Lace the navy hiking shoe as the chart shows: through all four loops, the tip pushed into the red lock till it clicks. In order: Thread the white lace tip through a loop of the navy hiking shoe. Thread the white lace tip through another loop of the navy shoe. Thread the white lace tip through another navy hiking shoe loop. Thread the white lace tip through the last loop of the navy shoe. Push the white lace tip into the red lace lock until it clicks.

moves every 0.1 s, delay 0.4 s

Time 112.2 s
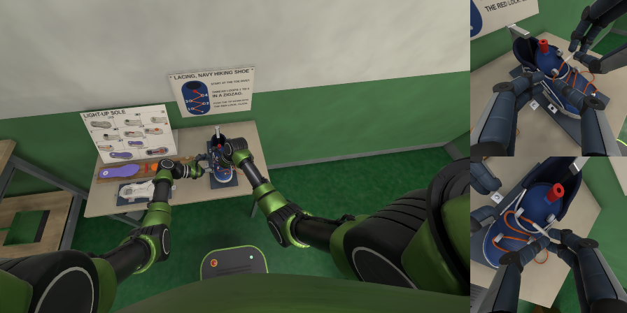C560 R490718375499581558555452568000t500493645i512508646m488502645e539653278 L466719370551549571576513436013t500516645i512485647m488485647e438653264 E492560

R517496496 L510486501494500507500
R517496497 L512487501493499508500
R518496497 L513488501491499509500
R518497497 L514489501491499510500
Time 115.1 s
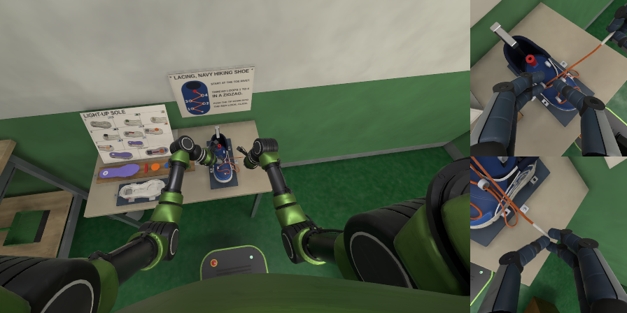C560 R519713371499581558555452568000t500493645i512508646m488502645e549656266 L477708371530579554573517434013t500516645i512485647m488485647e444653267 E492560

R517496497 L501498499
R517496496 L501498499
R517496497 L501498499499500501500
R517496497 L501498499
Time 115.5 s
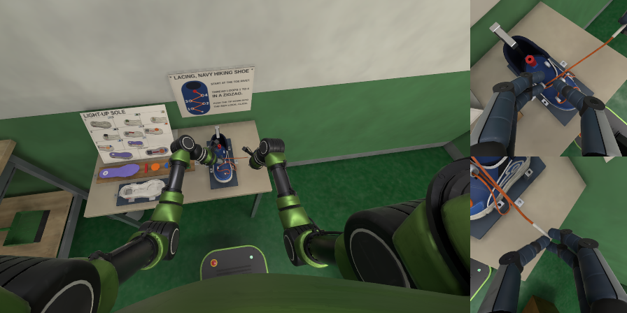C560 R525711371499581558555452568000t500493645i512508646m488502645e550657265 L478708372530579553573517434013t500516645i512485647m488485647e444652267 E492560

R517496497 L502498499499500501500
R517496497 L502498499499500501500
R517496496 L502497500499500502500
R517496496 L502497500499500502500
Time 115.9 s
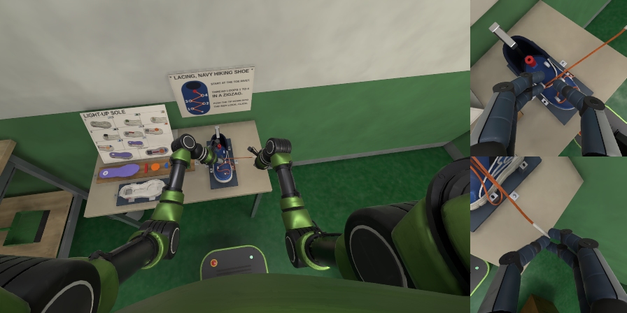C560 R531710370499581558555452568000t500493645i512508646m488502645e551657263 L478707372529580552573517434013t500516645i512485647m488485647e444652268 E492560

R517496496 L502497500498500502500
R517496497 L502497499
R517496497 L502497499498500501500
R517496497 L502497499499499501500
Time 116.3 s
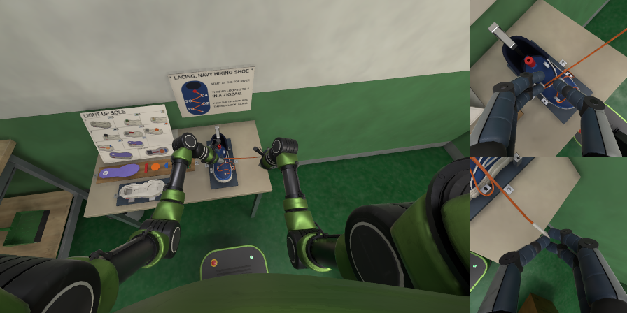C560 R537709369499581558555452568000t500493645i512508646m488502645e552657262 L479707372527581551573517434013t500516645i512485647m488485647e445652269 E492560

R517496497 L502497499499499502500
R517495497 L502497499499500502500
R517495497 L502497499498500502500
R517496496 L502497500
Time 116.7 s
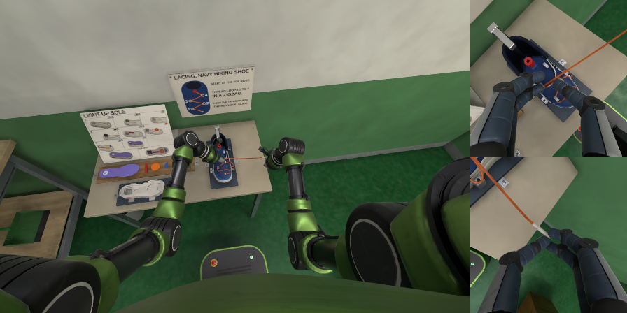C560 R542708368499581558555452568000t500493645i512508646m488502645e552657261 L479706372526583549573517433013t500516645i512485647m488485647e445652270 E492560

R517496497 L502497499498500501500
R517496497 L502497499499500501500
R516496497 L502497499499500502500
R517496496 L502497500499500502500
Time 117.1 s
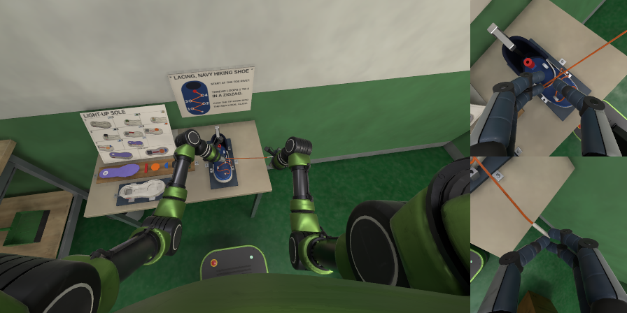C560 R548707368499581558555452568000t500493645i512508646m488502645e552657261 L480705372524584548573517433013t500516645i512485647m488485647e446651271 E492560

R517496496 L502497500498500502500
R517496496 L502497499
R517496497 L502497499499500501500
R517496497 L502497499499500501500
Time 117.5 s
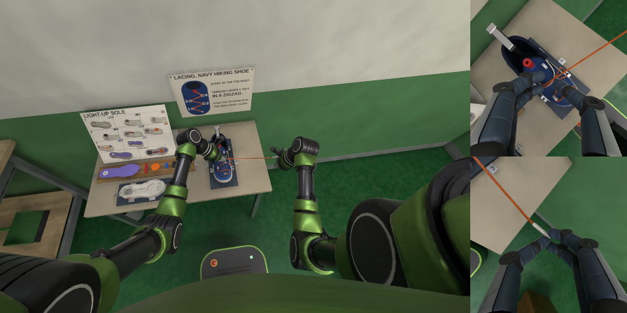C560 R555706367499581558555452568000t500493645i512508646m488502645e553657261 L481705372522586546572518433013t500516645i512485647m488485647e446651272 E492560

R517495497 L501497499499499501500
R517495497 L501498499499499501500
R516496497 L501498499499500501500
R517496497 L501498499499500502500
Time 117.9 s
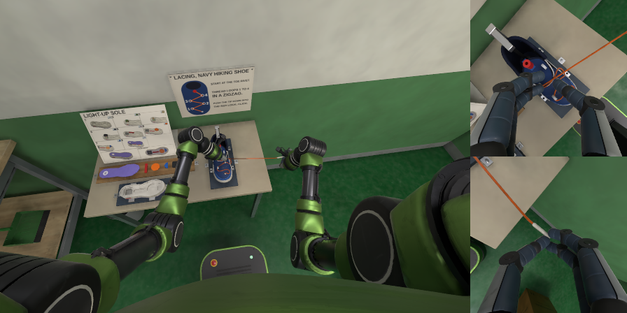C560 R561705366499581558555452568000t500493645i512508646m488502645e553657261 L482704372521587545572518433013t500516645i512485647m488485647e447650273 E492560

R516496496 L501498499
R516496496 L501498499499500501500
R515496496 L502497499499500501500
R513497497
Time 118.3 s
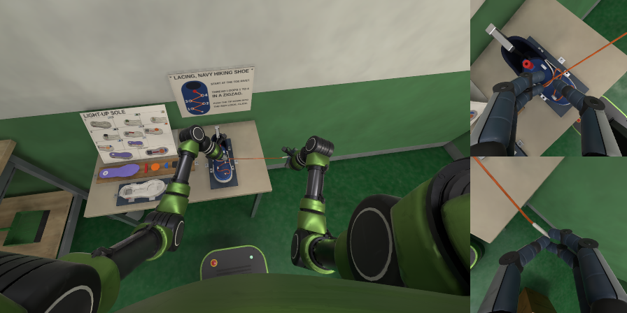C560 R566703365499581558555452568000t500493645i512508646m488502645e554657261 L482703372520588544572518433013t500516645i512485647m488485647e447650273 E492560

R509497498
R505498498
hold
hold
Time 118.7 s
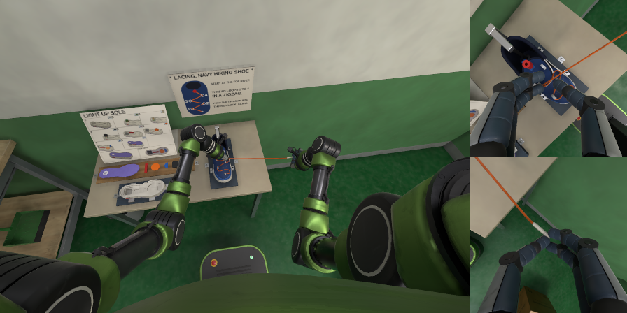C560 R571702365499581558555452568000t500493645i512508646m488502645e555657262 L482703372518588543572518433013t500516645i512485647m488485647e448650274 E492560

hold
hold
hold
hold
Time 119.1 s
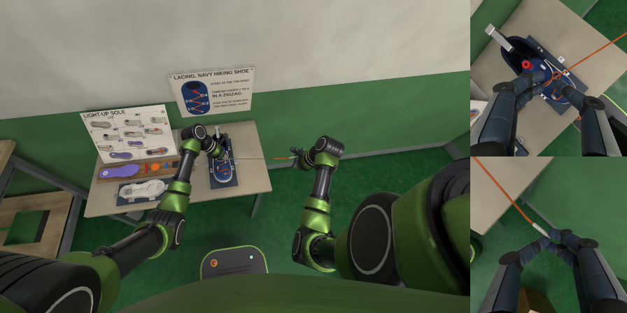C560 R572702364499581558555452568000t500493645i512508646m488502645e555657262 L483703372518588543572518433013t500516645i512485647m488485647e448650274 E492560

R498499499
hold
hold
hold
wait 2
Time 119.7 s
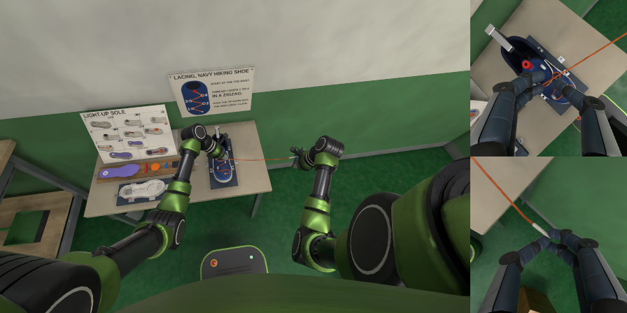C560 R572702364499581558555452568000t500493645i512508646m488502645e555657262 L482703372518588543572518433013t500516645i512485647m488485647e448650274 E492560

R494501500
R487502502 L500500499
R475504505 L501500499
R465505507 L501501500
R458507509502500501500 L502501500
R456507509505499502500 L502502499
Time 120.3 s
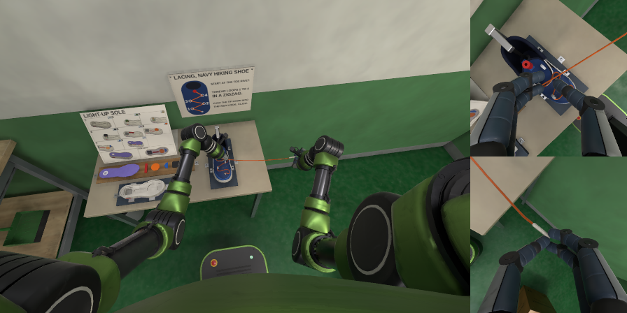C560 R571702365499581558555452568000t500493645i512508646m488502645e555657262 L482703372518588543572518433013t500516645i512485647m488485647e448650274 E492560

R458507508510499504500 L502502499
R461507507514498505500t500507498i500489495m500496498 L502502499
R464507506518497506500t500508496i500488494m500494497 L503502499
R466507505521497507500t500510495i500486493m500493496 L503502499
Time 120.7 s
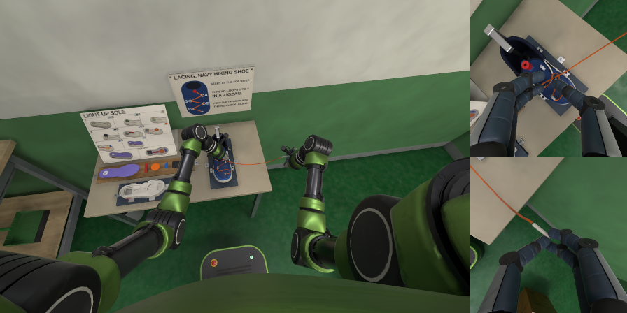C560 R560704367499581559555451568000t500493645i512508646m488502645e553657261 L483703372518588543572518433013t500516645i512485647m488485647e448650274 E492560

R467507505522497508500t500512494i500485493m500492496 L503503499
R468507505523497508500t500514493i500484492m500491495 L503503499
R468507506523497508500 L503503500
R468507506523497508500i500484492 L503503500
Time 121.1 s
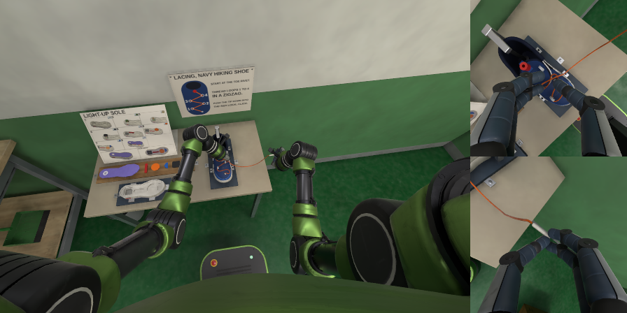C560 R547707371494570571557444560000t500494645i512507646m488501645e552657254 L484704373518588543572518433013t500516645i512485647m488485647e448649275 E492560

R468506506523497508500 L503503500
R467507506523496507500 L504503499
R467507506523497507500 L504503499
R468507506522497507500 L503503499
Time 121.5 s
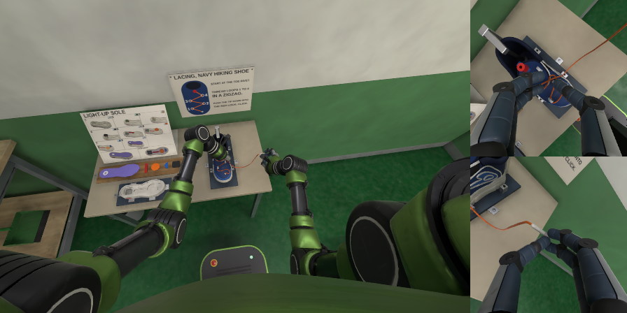C560 R535709374486549586561436547000t500494644i512507646m488500644e552657248 L485706373518588543572518433013t500516645i512485647m488485647e449649275 E492560

R468507505520497507500 L503503499
R468507503517498505500 L503503500
R467506500512499504500 L504503500
R467505497507499502500 L504503500
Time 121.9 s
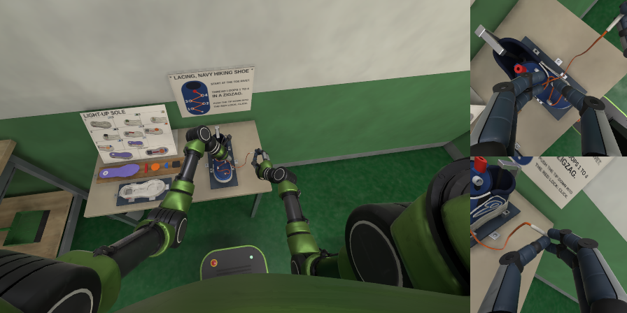C560 R523711376479523595565431531000t500494644i512507646m488500644e552657248 L487707373518588543572518433013t500516645i512485647m488485647e449649276 E492560

R472504496t500508496i500487494m500495498 L503502499
R479502496t500504499i500491496m500499500 L502501499
R488501497
L500500499
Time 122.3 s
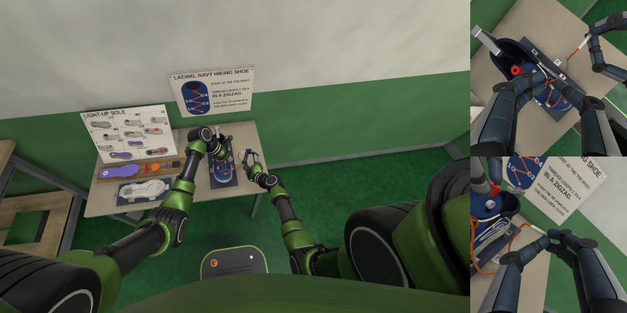C560 R511713377476504597569430520000t500494644i512507646m488500644e552657252 L488708373518588543572518433013t500516645i512485647m488485647e450649276 E492560

hold
hold
hold
hold
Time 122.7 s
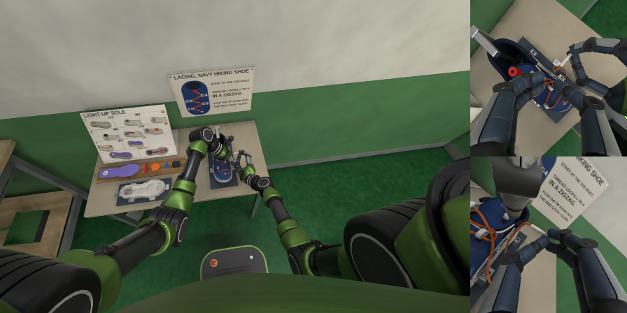C560 R506714377476503597569430519000t500493645i512507646m488501645e552657254 L489709373518588543572518433013t500516645i512485647m488485647e450649276 E492560

hold
R501499499
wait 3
L503500499500499499500
L507502500500499498500
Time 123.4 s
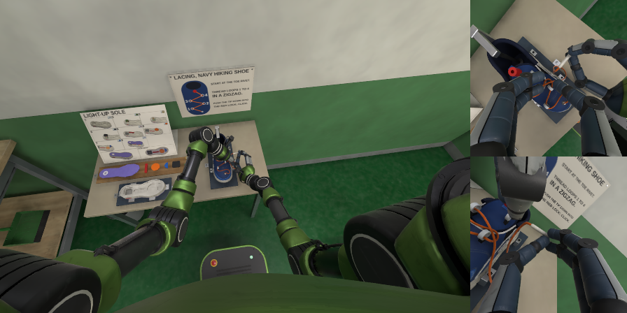C560 R506714377475503597569430519000t500493645i512507646m488501645e552657253 L489709373518588543572518433013t500516645i512485647m488485647e450649276 E492560

L512504501500498496500
L516506502500497495500
L516507503500497495500
L513507503
L508505502501499498500
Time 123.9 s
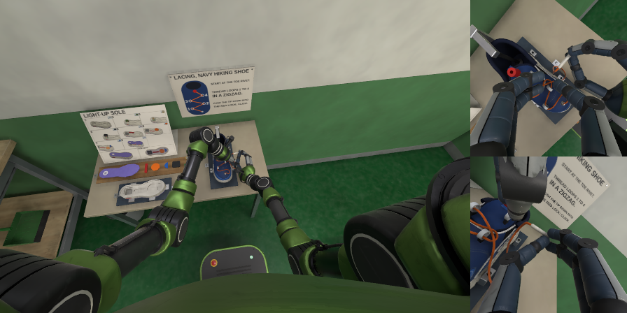C560 R506714377475503597569430519000t500493645i512507646m488501645e552657253 L490710374519588543573517434013t500516645i512485647m488485647e450648277 E492560

L504504501
hold
Ri500492497
hold
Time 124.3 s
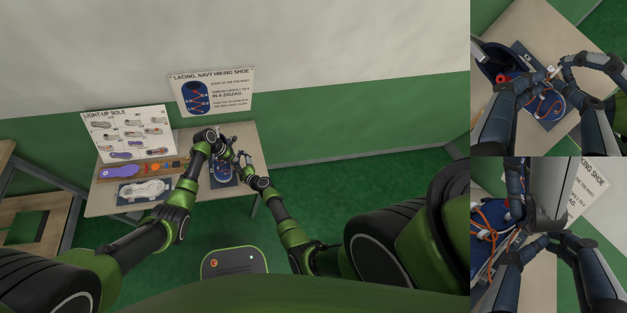C560 R506714377475503597569430519000t500493645i512507646m488501645e552657253 L495712375522587544575513436013t500516645i512485647m488485647e451648278 E492560

hold
Rt500507497i500491496m500497499 Lt500495500i500505500m500506500
hold
Lt500495500i500505500m500506500
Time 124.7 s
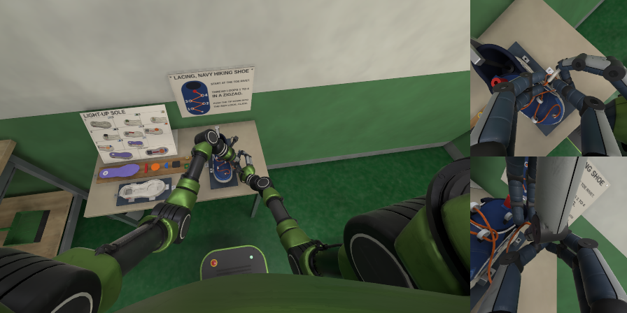C560 R506714377475503597569430519000t500493645i512507646m488501645e552657253 L496713375522587544576513436013t500516645i512485647m488485647e452648278 E492560

L500499499t500495500i500505500m500506500
Lt500495500i500505500m500506500
Lt500495500i500505500m500506500
Lt500500499i500500499m500506499
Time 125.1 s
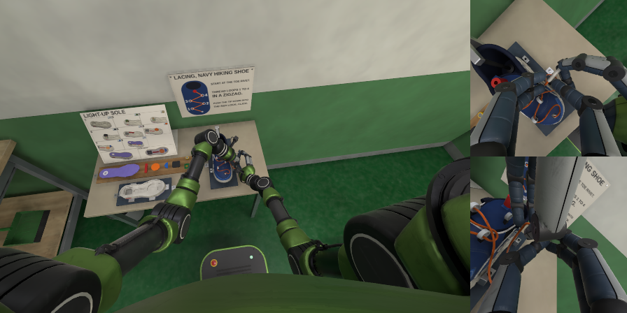C560 R506714377475503597569430519000t500493645i512507646m488501645e552657253 L496713375522587544576513436003t500511645i512490647m488491647e452647278 E492560

Lt500494497i500506497m500505497
Lt500488495i500510496m500508496
Lt500484493i500513495m500510495
hold
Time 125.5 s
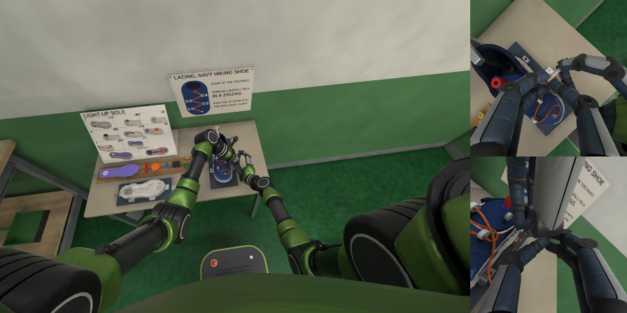C560 R506714377475503597569430519000t500493645i512507646m488501645e552657253 L496713375522587544576513436000t500508646i512492648m488495648e452647278 E492560

hold
Lt500487494
hold
hold
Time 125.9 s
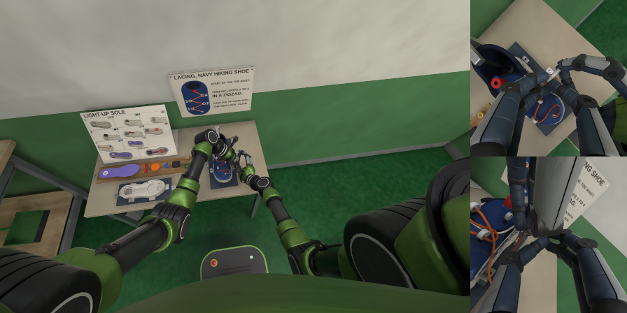C560 R506714377475503597569430519000t500493645i512507646m488501645e552657253 L496713375522587544576513436000t500506645i512492647m488499646e452647279 E492560

hold
hold
Rt500506498
Rt500503499i500496498m500499499
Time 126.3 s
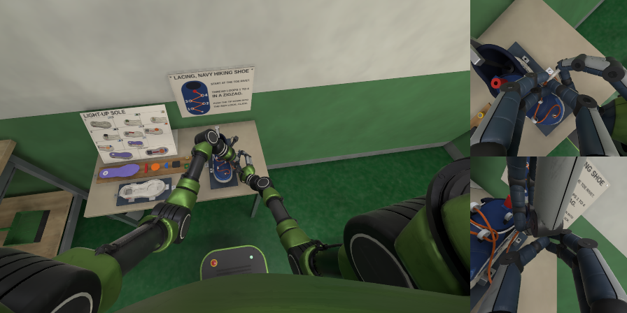C560 R506714377475503597569430519000t500493645i512507646m488501645e552657253 L496713375522587544576513436000t500506645i512492647m488500646e452647279 E492560

Rt500499500i500501500m500501500
Rt500498500i500502500m500502500
Rt500497500i500503500m500503500
Rt500496500i500504500m500504500
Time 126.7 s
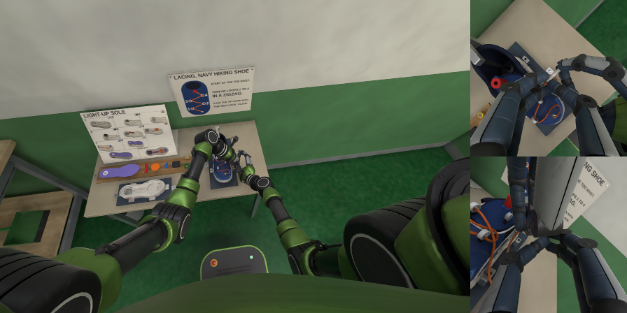C560 R506714377475503597569430519000t500493645i512507646m488501645e552657253 L496713375522587544576513436000t500506645i512492647m488499646e452647279 E492560

Rt500493500i500506500m500510501
Ri500504500m500510501
Rt500497500m500508501
hold
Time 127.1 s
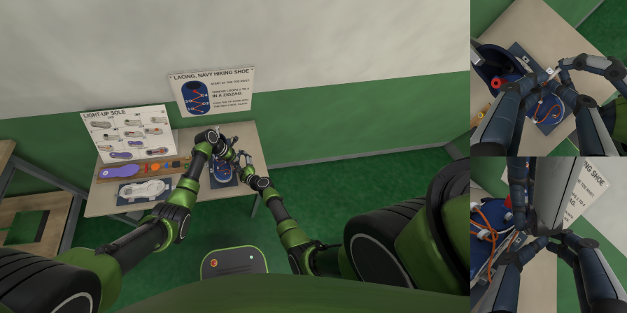C560 R506714377475503597569430519000t500490645i512510646m488503645e552657253 L496713375522587544576513436000t500506645i512492647m488499646e452647278 E492560

hold
R501499499 L499499499
R504499498 L498499499
R507499497 L495499498
